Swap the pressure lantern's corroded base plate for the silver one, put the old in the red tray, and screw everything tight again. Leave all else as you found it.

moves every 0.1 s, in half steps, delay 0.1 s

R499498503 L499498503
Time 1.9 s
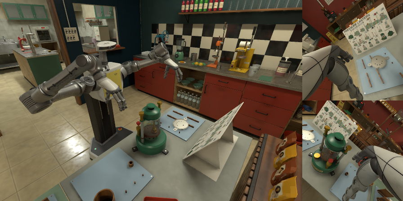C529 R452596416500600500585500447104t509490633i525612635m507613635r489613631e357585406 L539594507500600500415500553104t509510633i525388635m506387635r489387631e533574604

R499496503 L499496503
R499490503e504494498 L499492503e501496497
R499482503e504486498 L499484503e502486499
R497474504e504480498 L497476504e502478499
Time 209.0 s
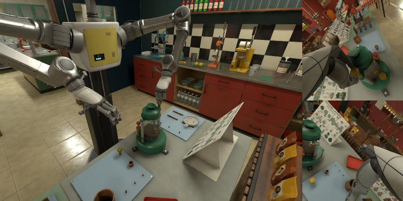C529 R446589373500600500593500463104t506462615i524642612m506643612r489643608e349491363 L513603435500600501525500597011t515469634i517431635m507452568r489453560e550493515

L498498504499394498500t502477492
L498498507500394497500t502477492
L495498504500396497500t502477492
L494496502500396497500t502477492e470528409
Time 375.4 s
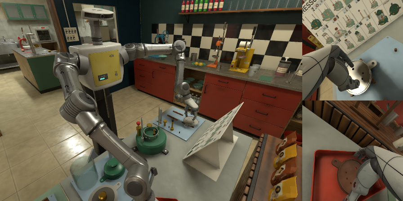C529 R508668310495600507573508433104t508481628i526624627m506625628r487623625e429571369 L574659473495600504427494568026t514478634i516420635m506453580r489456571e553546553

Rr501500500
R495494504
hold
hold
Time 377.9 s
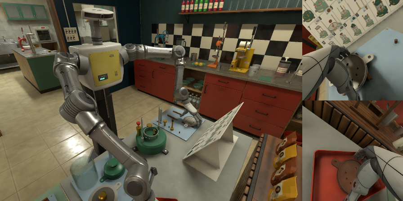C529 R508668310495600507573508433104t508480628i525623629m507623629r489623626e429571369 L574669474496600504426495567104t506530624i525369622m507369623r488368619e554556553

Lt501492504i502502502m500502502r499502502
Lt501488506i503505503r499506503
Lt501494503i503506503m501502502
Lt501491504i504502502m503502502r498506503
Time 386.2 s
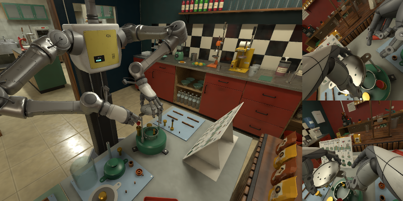C529 R481607401552564557574500433026t514522634i516580636m507547580r489544572e351563367 L495610421498600506431494572104t510502635i532384629m506377628r477382625e540513485

R512512516 L501518504e496512495
R511512517 L498518504
R511512517 L498516504
R512512516 L500514503
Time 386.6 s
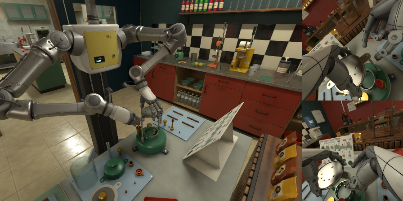C529 R483610403552564557574499433026t514522634i516580636m507547580r489544572e354567369 L495614421498600506431495572104t510501635i532384629m507378628r477382625e539517484

R512514516 L500510503m501502501
R511514517 Li499505501
R509512515 Lr501504501
R509510515 Lm500501501
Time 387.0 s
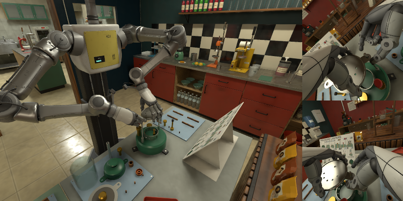C529 R486613406552564557574500433026t514522634i516580636m507547580r489544572e357572370 L495616421498600506431495572103t510500635i532383629m507379629r477384626e539519483

R506506511
hold
hold
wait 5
L500496503498500501500
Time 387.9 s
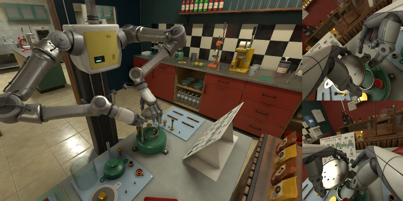C529 R487614408552564557574499433026t514522634i516580636m507547580r489544572e358574371 L495616421498600506431495572103t510500635i532384628m507379629r477384626e539519484

L500496503500500503500
L500496503500500503500
L501496502500500503500
L500496503500500503500
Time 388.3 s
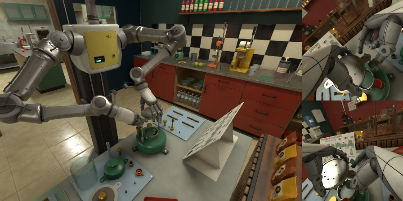C529 R487614408552564557574499433026t514522634i516580636m507547580r489544572e358574371 L495616421496600506431493572103t510500635i532384628m507379629r477383625e540519485

L500496503500500503500
L500494503500500503500
L500494503500500503500
L500496503500500503500
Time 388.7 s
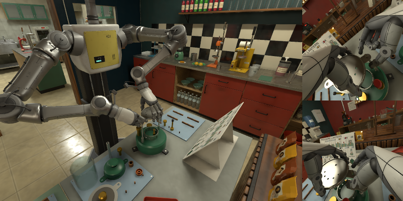C529 R487614407552564557574499433026t514522634i516580636m507547580r489544572e358574371 L495615421494600506431492572103t510500635i532384628m507379629r477383625e540519485

L502496503500500503500
hold
L500496503500500503500
L500494503498500504500
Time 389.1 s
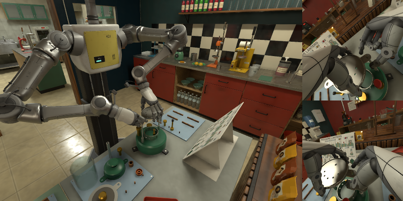C529 R487614408552564557574499433026t514522634i516580636m507547580r489544572e358574371 L495615421492600506431491572103t510500635i532384628m507379629r477383625e541518486

hold
L500496503500500503500
hold
L500496503500500503500
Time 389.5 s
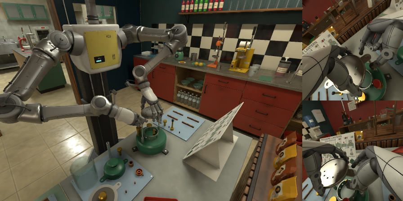C529 R487614408552564557574499433026t514522634i516580636m507547580r489544572e358574371 L495615421490599505432489572103t510500635i532384628m507379629r477383625e542518488

hold
L501496504500500503500
L501496504500500503500
L502496503500500503500
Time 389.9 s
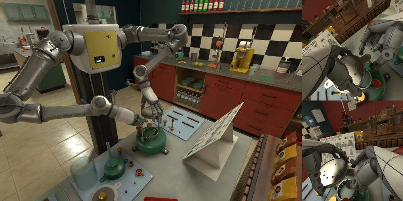C529 R487614407552564557574499433026t514522634i516580636m507547580r489544572e358574371 L495614421488599505432488572103t510500635i532384628m507379629r477383625e542518489

L501496502500500503500
L500494503500500503500
hold
hold
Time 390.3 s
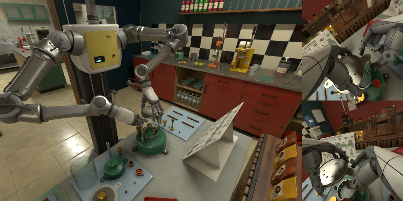C529 R487614407552564557574499433026t514522634i516580636m507547580r489544572e358574371 L495614421486599505432486572103t510500635i532384628m507379629r477383625e543518490

hold
L500498503498500501500
L500500503497500502500
L500502503498500504500
L501502504498500504500
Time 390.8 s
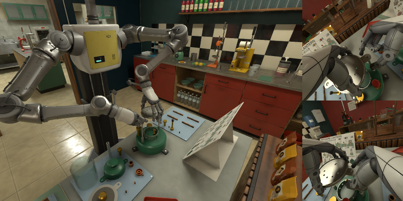C529 R487614407552564557574499433026t514522634i516580636m507547580r489544572e358574371 L495614421484599504432486572103t510500635i532384628m507379629r477383625e544518491

L501502504497500502500
L500502503495500504500
L500506503e503510508
Re505492496 L500508503497500502500e501508504
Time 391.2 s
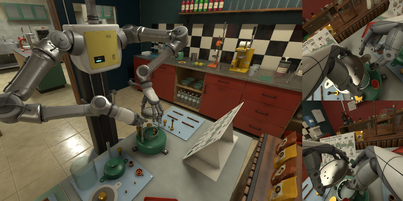C529 R487614408552564557574499433026t514522634i516580636m507547580r489544572e358574371 L495615421481598502433486573103t510500635i532384628m507379629r477383625e545520493

L500504503e501508502
Le500504500
hold
hold
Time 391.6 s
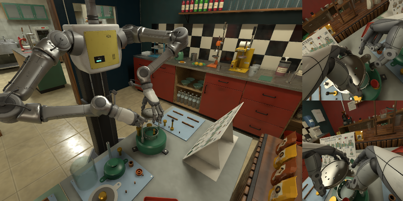C529 R487614407552564557574500433026t514522634i516580636m507547580r489544572e358574371 L495616421481598501433486573103t510500635i532384628m507379629r477383625e545522494

R500500503
R500500500501500502500 L500498503
hold
hold
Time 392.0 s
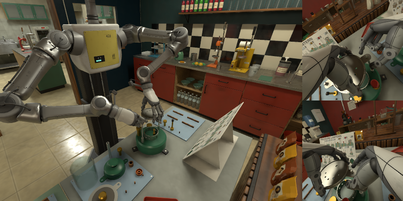C529 R487615407551564557574500433026t514522634i516580636m507547580r489544572e358573371 L495616421481598501433486573103t510500635i532384628m507379629r477383625e545522494

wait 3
Rt501504500i500496500
Rt501505500i500494500
Rt501505500
Rt501504500i500494500
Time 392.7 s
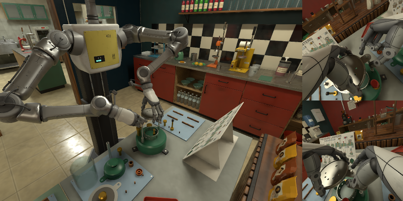C529 R487615407551564557574500433020t514525634i516576636m507547580r489544572e358573371 L495616421481598501433486573103t510500635i532384628m507379629r477383625e545522494

Rt501504500i500494500
Rt501504500i500494500
Rt501504500i500494500
Rt501504500i501494500
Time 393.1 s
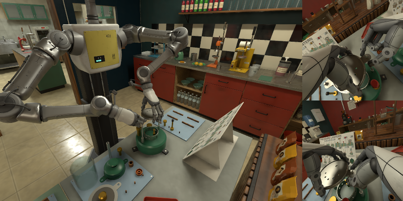C529 R487615407551564557574500433013t515530634i517569636m507547580r489544572e358573371 L495616421481598501433486573103t510500635i532384628m507379629r477383625e545522494

Rt501504500i500498500
Rt500502500
Rt500504499i500493498m500500499r500500499 Lm500501501
Rt501509497i502487496m500500497r500500497
Rt501512496i503484495m500500496 Lm501502501
Rt501512496r500500497
R500508503t501512497m500500497r500500497 L500506503m501502501
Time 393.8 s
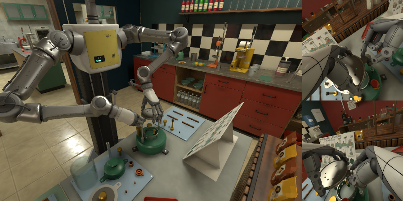C529 R487615407551564557574500433008t516533634i517566636m507547577r490544569e358573371 L495616421481598501433486573102t510500635i532384628m508380630r477383625e545522494

R501524504t501512497m500500497r500500497 L500524503
R501536504t501512497m500500497r500500497 L500536503e496528495
R500542503t501512497m500500497r500500497 L500542503e496534498
R498544504t501512497m500500497r500501497 L500542503e495536496
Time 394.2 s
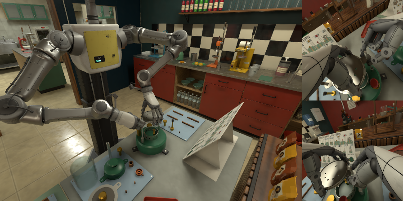C529 R487621407551564557574501433008t516533634i518566636m507547574r490544565e358576373 L495622421481598501433486573101t510500635i532385629m508380631r477383625e544526493

R498544504t501512497i501487496m500500497r500501497 L500544503e494540499
R500544503t501512497m500500497 L501544504e494538499
R500544503t501512497m500500497r500501498 L501542504e493532498
R500544503 L500544503
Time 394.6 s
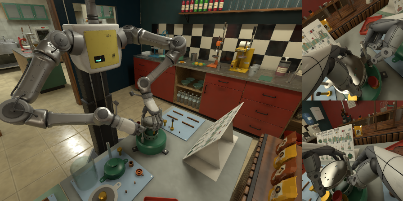C529 R487631407551564558574501433008t516533634i517566636m507548570r490545562e358582378 L495633421481598501433486573101t510500635i532385629m509381631r477384625e543534493

R500542503t501512497m500501498r499501499 L501542502
R500538503t501512497r499501499 L501538504
R498530504t501513497 L501528504
R498526504t501513497 L500524503
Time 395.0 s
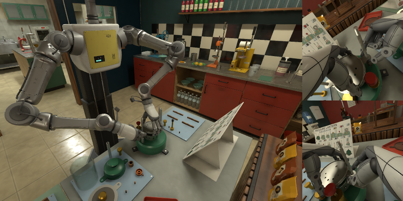C529 R487640407551564558574501433009t516533634i517566636m507548568r489546560e358588383 L495642421480598501433486573101t510500635i532385629m509381631r477384625e542542493

R500524503t501512497 L500522503e493518498
R500522503t501512496 L500522503e493516498
R500522503t501512496 L501520504e494516499
R500516503t501512496 L501514504e496510498
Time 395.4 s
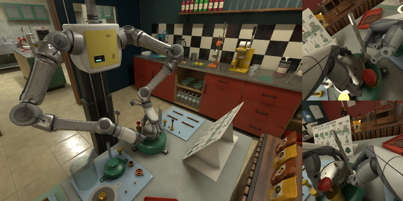C529 R487646407551564557574500433008t516533634i517566636m507549568r489546560e358592386 L495647421481598501433486573101t510500635i532385629m509381631r477384625e540546493

Rt501512497 L500506503
Rt501512497
Rt501512497
Rt501512497
Rt500506499i501493498 Lt501495501i499502501r500502501
Rt500501500i500500501 Lt500499500i500500501m500500501r500500501
Rt500499500i500501500 Lt500501500i500499499m500499499r500499500
Li500499499r500499499
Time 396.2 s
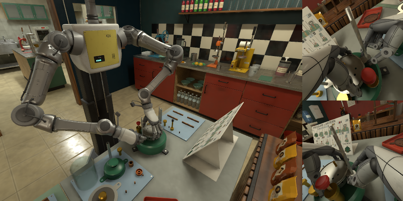C529 R487647407551564557574500433010t516532634i517566636m507549568r489546560e358593388 L495649421481598501433486573103t510501635i532384629m509381631r477383626e540547492

Rt500499500i500500499 Lt500500501i500499498m500498498r500499498
Rt500499500i500501500 Lt500500501i500498499m500498499r500498498
Rt499495500i499505500m500500501r500500501 Lt499504498i500494496m500495496r500494496
Rt499492500i500511499m500500502r500498505 Lt498515493i497485491m499491494r505487493
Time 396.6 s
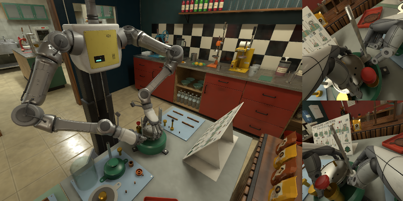C529 R487647407551564557574500433012t515531634i517568636m507549568r489546560e358593388 L495649421481598501433486573104t510504635i533383627m509379629r477382624e540548493

Rt498490500i499512499m500499508r500499506 Lt497526489i495480488m498489492r507482490
Rt499491500i500510500m500499505r501499506 Lt497523491i494483490m498491494r507485491
Rt499495500i500505500m500500507r501499506 Li496490493m499496497r506492495
Rt500499500m500500506 Lt499505497i497497497m499500500r504498499
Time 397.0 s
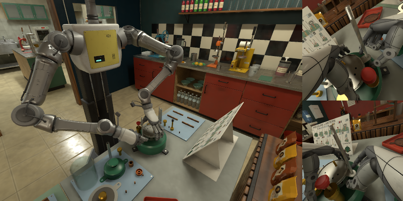C529 R487647407551564557574500433027t514521634i516580635m507547574r489545566e358593388 L495649421481598501433486573104t507524627i528363616m507368622r484364614e540548493

Rr500499503 Li498500500m500502502r503501501
Lt500503498i499501502m500502502r502502502
Rr500500501 Li500502503r501502502
Li500502503r501502502
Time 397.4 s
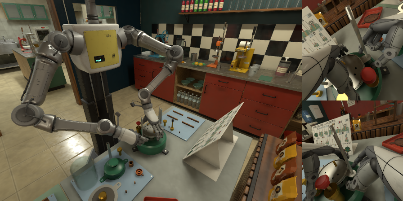C529 R487647407551564557574500433029t513520634i516582635m507547580r489543571e358593388 L495649421481598501433486573104t506530624i525360614m507368622r488363614e540548493

R500496503 Li500503502r500502502
L501496502i500503502r500503503
R494490495 Li500503502r500503503
R482476483 Li500503503r500503503
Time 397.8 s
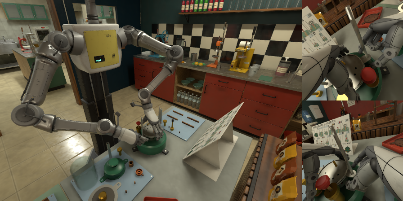C529 R487647407551564557574500433029t513520634i516582635m507547580r489544571e358593388 L495649421481598501433486573104t506530624i525363617m507369623r489365616e540547493

R467458467494498505500 L498486504i500503503
R451438452483496511500 L497466502i500503503
R437420445469492522500e486356400 L498440501
R430412445452488537500 L500412503i500502502e517430499
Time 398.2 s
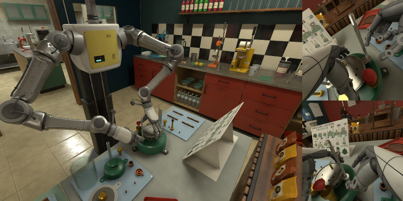C529 R480639400548569554575499434029t513520634i516582635m507547580r489544571e353582379 L495645421481598501433486573104t506530624i525367620m507369623r489368619e541545493

R426408443441486545500 L500390503e517414499
R423408443437484549500 L501376504e516396501
R437428448442474542500 L505372509e515392509
R465462454452454532500 L510376520e511394524
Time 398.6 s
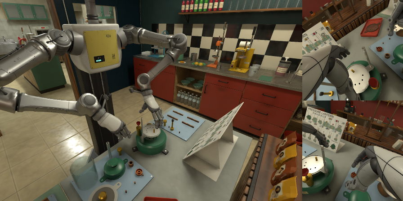C529 R464621385520595522581497442029t513520634i516582635m507547580r489544571e355543360 L495623421481598500433487573104t506530624i525369622m507369623r489368619e545527493

R499502463466436521500 L530410545502500496500e521416550
R530540474485424509500 L559460576501498492500e529458581
R549560482495416504500 L579492599500496490500e533486606
R556566484501414502500 L584506609501496492500e529496619
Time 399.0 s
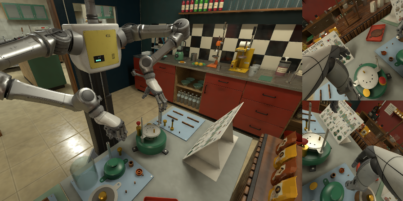C529 R461621376501600500599499483029t513520634i516582635m507547580r489544571e361529356 L502604430484599500432489572104t506530624i525369622m507369623r489368619e549511505

R557564486502416499500 L584506609501496492500e522490624
R555562483500418497500 L580504607503496490500e513488621
R551560481499418498500 L578502604501496489500e503490622
R551560478497418500500e671530542 L576504605500496490500e492488625
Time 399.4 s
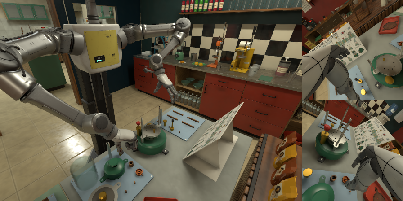C529 R475638372501600501585499553029t513520634i516582635m507547580r489544571e402521356 L523605456492600500429495570104t506530624i525369622m507369623r489368619e554509540

R546564485498426501500e618584545 L573504598501496492500
R531576491500444503500e575614545 L562504586502496493500
R516572495498468501500e541612537 L546502566501496494500
R503554498500488500500e512584526 L531500544501498494500
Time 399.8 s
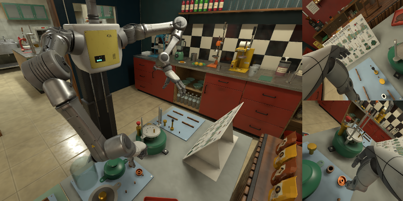C529 R483651368501600500552499586029t513520634i516582635m507547580r489544571e419536363 L538606474498600500427499568104t506530624i525369622m507369623r489368619e551506559

R496532498e502550516 L517498525
Re500524507 L505498509
hold
R498498501
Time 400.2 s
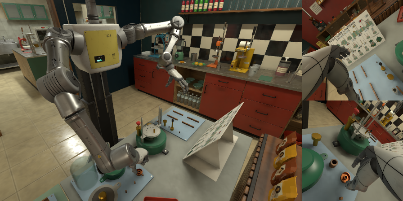C529 R484660368500600501547499588029t513520634i516582635m507547580r489544571e420547366 L543606481500600500426500567104t506530624i525369622m507369623r489368619e549505567

hold
hold
hold
R494498499 L494498499
hold
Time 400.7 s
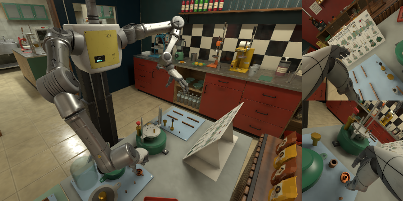C529 R484659368500600500547499588029t513520634i516582635m507547580r489544571e419547366 L543606481500600500426500567104t506530624i525369622m507369623r489368619e549505567

hold
R497498500
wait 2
Lt500498501i500502502m500501501r500501500
Lt501493504i500508507m500505504r499521506
